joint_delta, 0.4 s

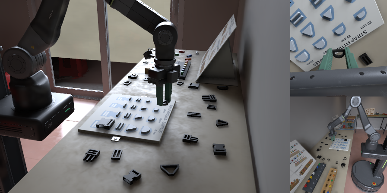R joints -7 42 81 0 57 39, 590 2 67, 0 0 -100, 52 85 0, 28. Torso joints 395. Base. Camera 737 -823 457, -23 88 -41, 97 25 0

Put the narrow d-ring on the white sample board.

R406491550503459321489
